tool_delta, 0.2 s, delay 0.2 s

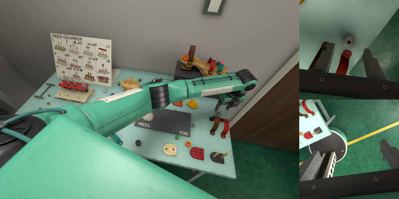R 567 138 129, 0 100 0, 89 0 -46, 110. L 384 601 405, 0 100 1, 99 0 13, 53. Base. Head 27 52. Camera 659, 0 79 61, 100 0 0

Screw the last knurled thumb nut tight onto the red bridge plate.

R500500500 L502498501 B500500500 E500500
